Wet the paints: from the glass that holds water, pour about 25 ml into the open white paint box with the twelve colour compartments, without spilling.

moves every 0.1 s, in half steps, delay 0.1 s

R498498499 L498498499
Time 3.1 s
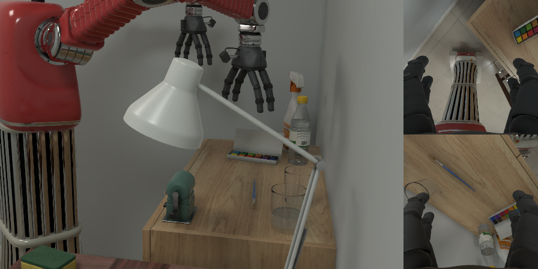C514 R531559576500600500443500582126t518426647i518574647m482574647r482426647e473483520 L493543685500600500557500418126t518574647i518426647m482426647r482574647e421501719

R498494499 L498492499
R498482499e497476505 L498482499e500488498
R500468500e494452510 L500468498e497474497
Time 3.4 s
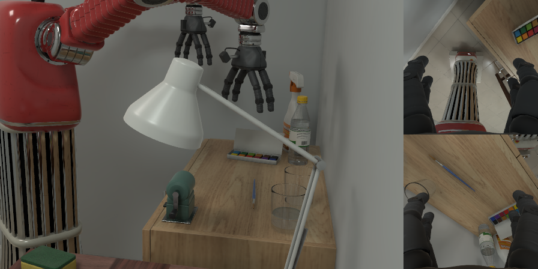C514 R531559576500600500443500582126t518426647i518574647m482574647r482426647e473482520 L493543685500600500557500418126t518574647i518426647m482426647r482574647e421500719

R498456500e495438512 L498456499e497460495
R498450499e495436512 L498448499e496454493
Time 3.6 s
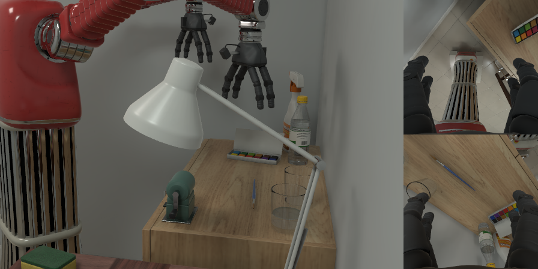C514 R531555576500600500443500582126t518426647i518574647m482574647r482426647e473475521 L493539685500600500557500418126t518574647i518426647m482426647r482574647e420496718

R500440498e490434511 L498440499e496450493
R500448498e494442508 L498448499e497456495
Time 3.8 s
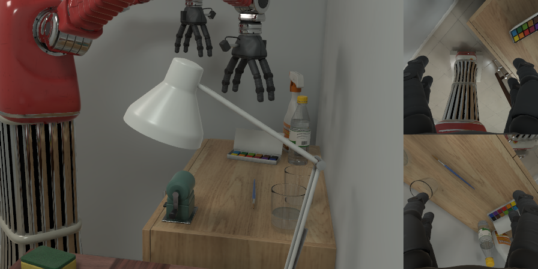C514 R531551576500600500443500582126t518426647i518574647m482574647r482426647e472472522 L493535685500600500557500418126t518574647i518426647m482426647r482574647e420493718

R498452499e495446505 L498452500e497458495
R498454499e496446507 L500454500e497458495
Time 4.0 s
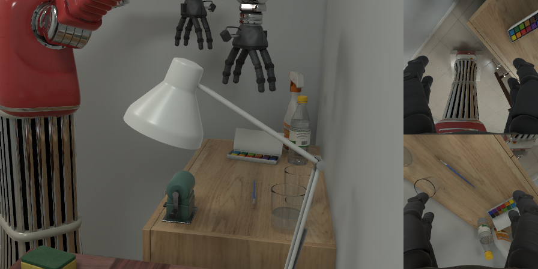C514 R531544576500600500443500582126t518426647i518574647m482574647r482426647e471463523 L493528685500600500557500418126t518574647i518426647m482426647r482574647e420486717

R498456500e498448507 L500456498e497458497
R498454500e498448507 L498456499e497458497
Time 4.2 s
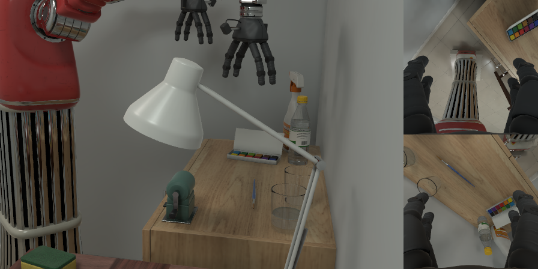C514 R531539576500600500443500582126t518426647i518574647m482574647r482426647e471457524 L493524685500600500557500418126t518574647i518426647m482426647r482574647e420482716

R500452500e498448507 L498454500e497456497
R500458498e498450507 L498456500e497458497
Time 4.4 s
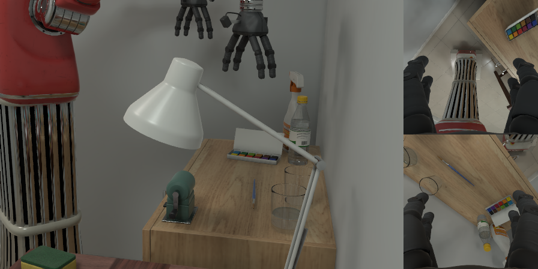C514 R531535576500600500443500582126t518426647i518574647m482574647r482426647e471451525 L493519685500600500557500418126t518574647i518426647m482426647r482574647e419477716

R498462499e499452504 L500460498e500462498
R498456499e497448505 L500456498e500458498
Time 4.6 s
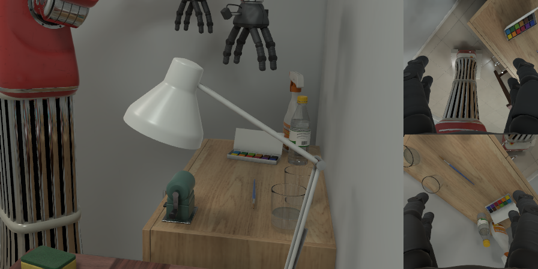C514 R531531576500600500443500582126t518426647i518574647m482574647r482426647e471446526 L493515685500600500557500418126t518574647i518426647m482426647r482574647e419473715

R498450499e496444507 L500452498e499456496
R498452500e496444509 L498452500e500456498
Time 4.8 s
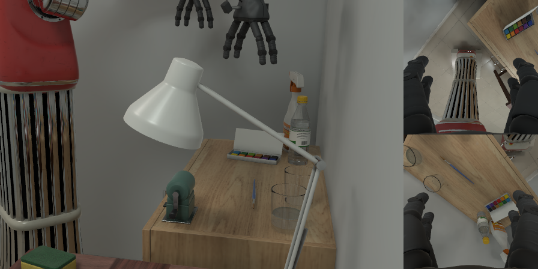C514 R531526576500600500443500582126t518426647i518574647m482574647r482426647e470441526 L493511685500600500557500418126t518574647i518426647m482426647r482574647e419468715

R498460500e500448510 L498460499e498462500
R500470500e502452510 L498470500e499466502
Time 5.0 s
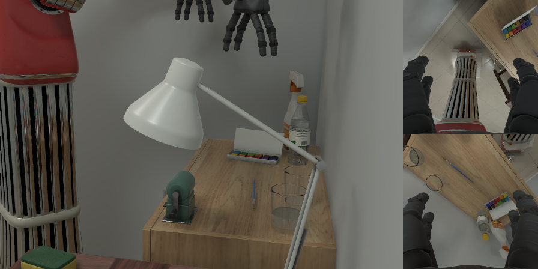C514 R531522576500600500443500582126t518426647i518574647m482574647r482426647e470435527 L493506685500600500557500418126t518574647i518426647m482426647r482574647e419464715

R500482498e500466510 L500482500
Re499486506
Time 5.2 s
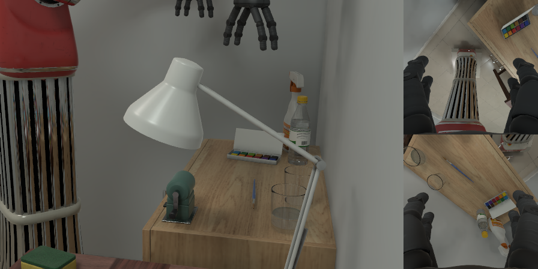C514 R531519576500600500443500582126t518426647i518574647m482574647r482426647e471431528 L493504685500600500557500418126t518574647i518426647m482426647r482574647e419461715

hold
hold
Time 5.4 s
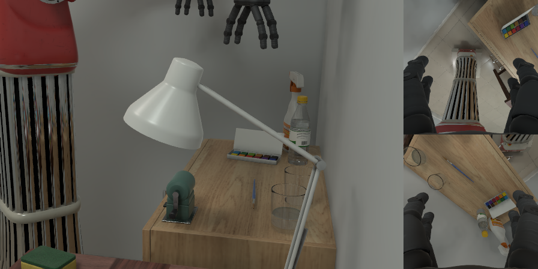C514 R531519576500600500443500582126t518426647i518574647m482574647r482426647e470431529 L493504685500600500557500418126t518574647i518426647m482426647r482574647e419462715

hold
R498496500 L498496499
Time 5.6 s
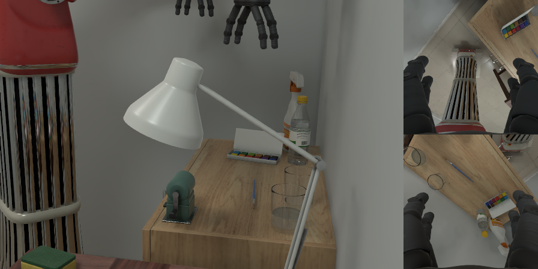C514 R531519576500600500443500582126t518426647i518574647m482574647r482426647e470431529 L493504685500600500557500418126t518574647i518426647m482426647r482574647e419462715

R497504505506502501500t500504500i500496500m500496500r500504500
R495514514515508504500t500507500i500493500m500493500r500507500
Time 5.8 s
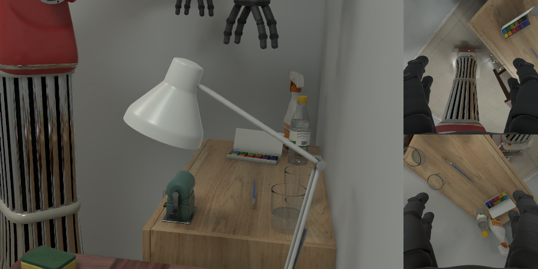C514 R531519576500600500443500582126t518426647i518573647m482573647r482427647e470431528 L493503685500600500557500418126t518574647i518426647m482426647r482574647e419462715

R496534526529516509500t500510500i500491500m500491500r500509500
R499554537542522510500t500510500i500490500m500490500r500510500
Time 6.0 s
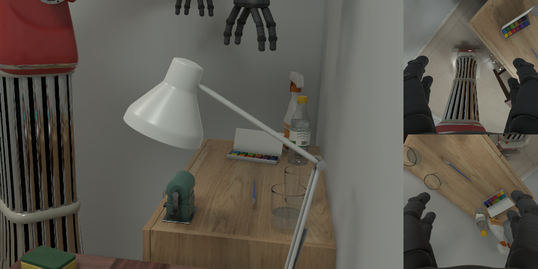C514 R530521578498600507447493584120t518432647i518568647m482568647r482432647e472435526 L493504685500600500557500418126t518574647i518426647m482426647r482574647e419462715

R505572548553532514500t500508500i500490500m500490500r500510500
R517578552556538511500t500506500i500496500m500496500r500504500
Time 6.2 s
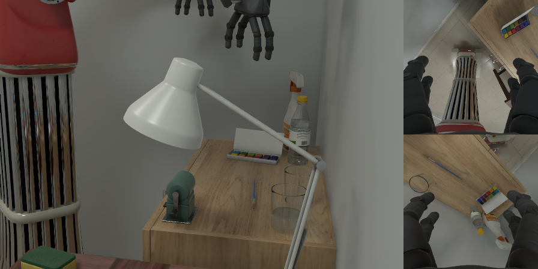C514 R530528583495597523455477586107t518439647i518561647m482561647r482439647e474444521 L493504685500600500557500418126t518574647i518426647m482426647r482574647e419462715

R538586548546538503500t500504500i500496500m500496500r500504500
R555590542533534492500t500499501i500493501m500493501r500507501
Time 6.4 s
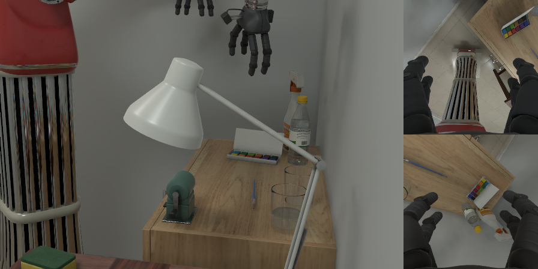C514 R533537590496590543469458585100t518443647i518558647m482558647r482442647e476454518 L493504685500600500557500418126t518574647i518426647m482426647r482574647e419462715

R546598546523528486500t500495500i500500499m500500499r500500499
R522608556520524483500t500499499i500500499m500500499r500500499
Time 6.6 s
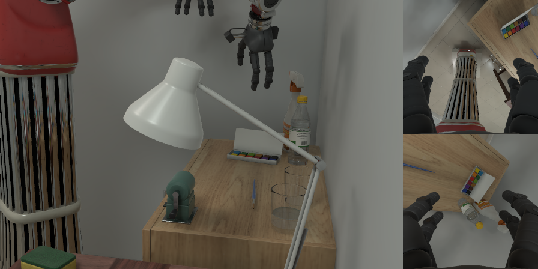C514 R539546594504586551477451584097t518442648i518555647m482555647r482445647e480460519 L493503685500600500557500418126t518574647i518426647m482426647r482574647e419462715

R488604550528532489500t500504500i500497500m500496500r500504500
R463586534539546499500t500517500i500477500m500477500r500523500
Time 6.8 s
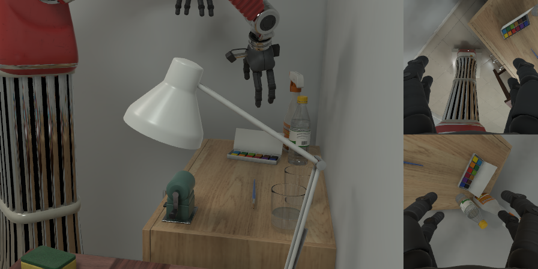C514 R541558601512582556481447582099t518441647i518556647m482556647r482444647e483465521 L493504685500600500557500418126t518574647i518426647m482426647r482574647e419462715

R454564505547562505500t500502500i500501500m500501500r500499500
R459534483546566510500i500507499
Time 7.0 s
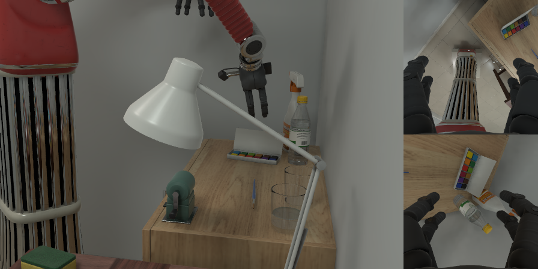C514 R537567604523573565497434575078t518451647i518544647m482544647r482456647e480474515 L493504685500600500557500418126t518574647i518426647m482426647r482574647e419462715

R468516471542564510500
R475506465538560511500
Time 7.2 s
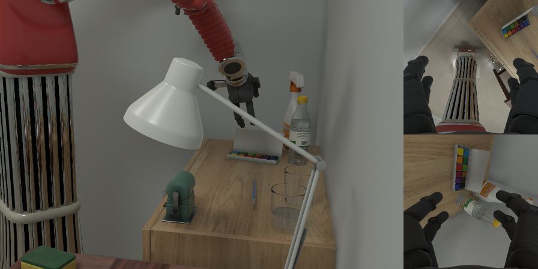C514 R534569601536563568516424562092t518445647i518553647m482553647r482447647e474481508 L493503685500600500557500418126t518574647i518426647m482426647r482574647e419462715

R480500462536558512500e412590433
R478496454536560514500
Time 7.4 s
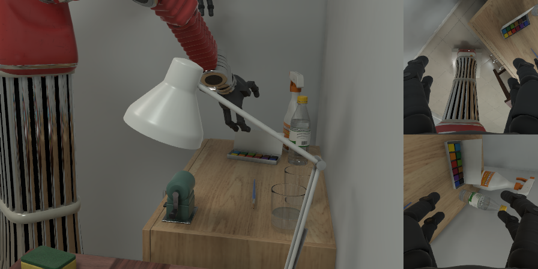C514 R532570598548556567531417547095t518444647i518555646m482555647r482445647e466489501 L493504685500600500557500418126t518574647i518426647m482426647r482574647e419462715

R478498442539566517500
R479494437541568515500
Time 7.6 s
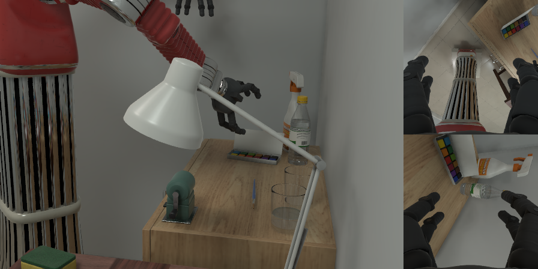C514 R530570592560551562544415527095t518444647i518555646m482555647r482445647e454499496 L493504685500600500557500418126t518574647i518426647m482426647r482574647e419462715

R479492437545570516500
R477494440545568516500e371606496
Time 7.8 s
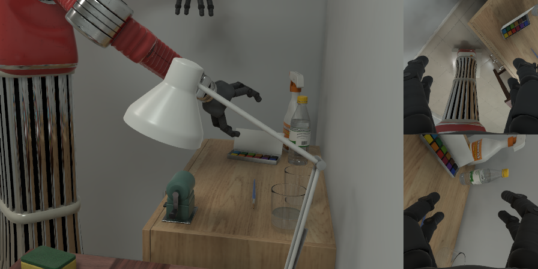C514 R529569585572546553553415502096t518444647i518555646m482556647r482445647e440511493 L493503685500600500557500418126t518574647i518426647m482426647r482574647e419462715

R477496440545568514500e378602515
R475500440546570513500e378604532
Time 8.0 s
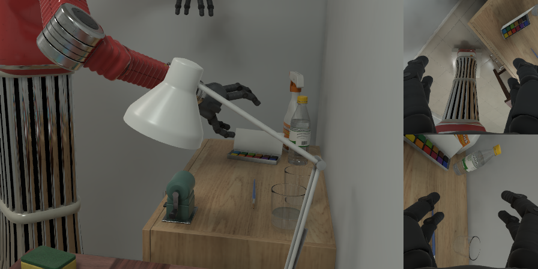C514 R527569579580543541555421475096t518444647i518555646m482556647r482445647e427521494 L493503685500600500557500418126t518574647i518426647m482426647r482574647e419462715

R476502444548566511500e386600548
R477504448550566511500e395600567
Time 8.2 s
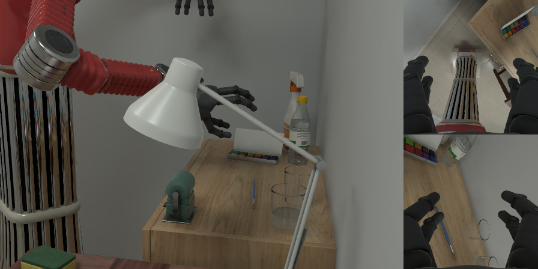C514 R524569572587541527550430449096t518444647i518555646m482556647r482445647e415531498 L493503685500600500557500418126t518574647i518426647m482426647r482574647e419462715

R480506451549566509500e405600583
R483508455551566506500e419598600
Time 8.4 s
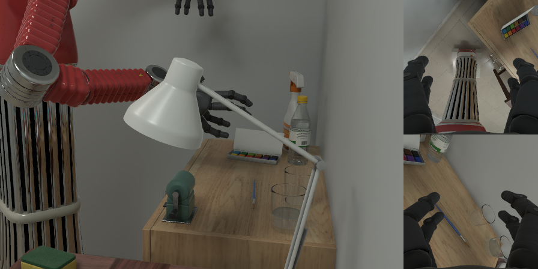C514 R522570566590541514537443426096t518444647i518555646m482556647r482445647e405541506 L493503685500600500557500418126t518574647i518426647m482426647r482574647e419462715

R491510455548566503500e437592614
R503514452549570498500e456590632
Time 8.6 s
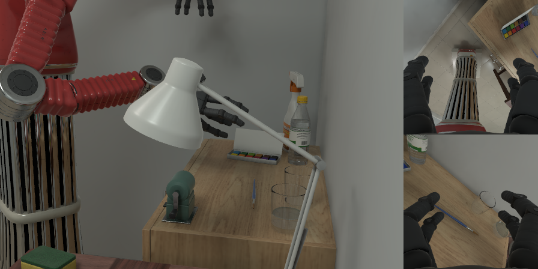C514 R521571561591542500519459411096t518444647i518556646m482556647r482444647e398551518 L493503685500600500557500418126t518574647i518426647m482426647r482574647e419462715

R518516446543570492500e484580636
R537518433534568488500e516570632
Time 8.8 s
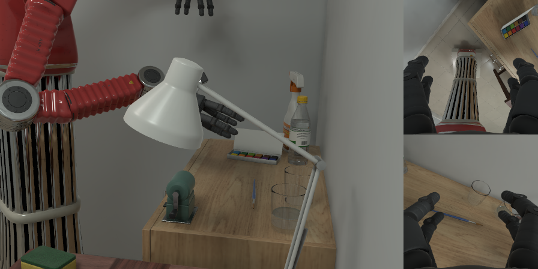C514 R521573556589542485495475403096t518444647i518556646m482556647r482444647e396559531 L493503685500600500557500418126t518574647i518426647m482426647r482574647e419462715

R552516417528568487500e546560623
R559514403520562489500e573542596
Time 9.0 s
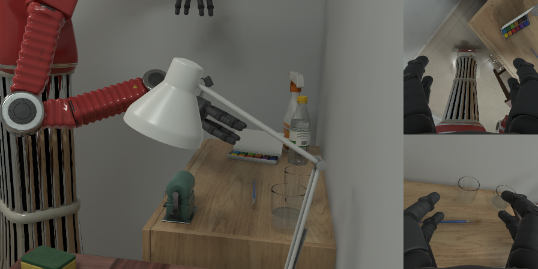C514 R526575548586541468471487405096t518444647i518556646m482556647r482444647e400565544 L493503685500600500557500418126t518574647i518426647m482426647r482574647e419462715

R556514398515556494500e584526568
R541516408513548503500e580514542
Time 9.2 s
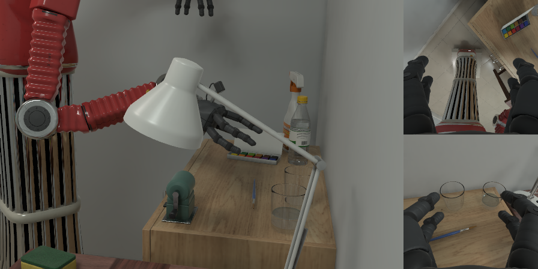C514 R530576540580541456455494411096t518444647i518556646m482556647r482444647e404567548 L493504685500600500557500418126t518574647i518426647m482426647r482574647e419462715

R525516424514540507500e571506528
R512512448512526507500
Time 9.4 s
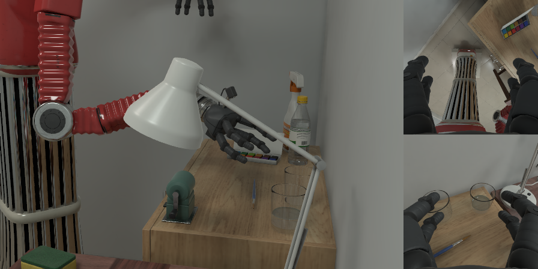C514 R535579528569545443437499422096t518444647i518556646m482556647r482444647e416569555 L493503685500600500557500418126t518574647i518426647m482426647r482574647e419462715

R505508470507516504500
R501502485
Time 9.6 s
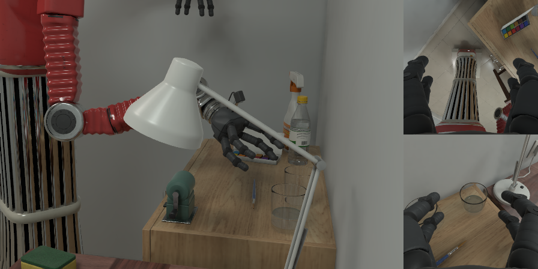C514 R536580524563549440431500427096t518444647i518556646m482556647r482444647e419569556 L493503685500600500557500418126t518574647i518426647m482426647r482574647e419462715

hold
R500496498500500500500
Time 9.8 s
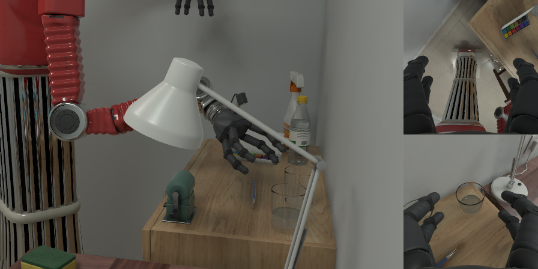C514 R536581523562550439430500429096t518444647i518556646m482556647r482444647e419569556 L493503685500600500557500418126t518574647i518426647m482426647r482574647e419462715

hold
R501498498
